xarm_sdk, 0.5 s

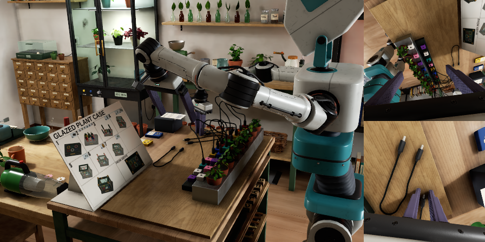R 644 -267 26, 6 -4 -100, 86 -50 7, 23. L 483 304 319, -10 -47 -88, 98 -20 0, 120. Base. Camera -57 1386 721, 41 -85 -33, -90 -43 -3
right.set_servo_cartesian([643.8, -267.1, 26.0, 175.9, 0.2, 60.0])
right.set_gripper_position(150)
left.set_servo_cartesian([482.9, 303.8, 318.6, 180.0, 28.4, 78.2])
left.set_gripper_position(794)
base.move(0.0, 0.0, 0.0)

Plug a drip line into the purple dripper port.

right.set_servo_cartesian([643.7, -267.1, 27.9, 175.9, 0.2, 60.0])
right.set_gripper_position(0)
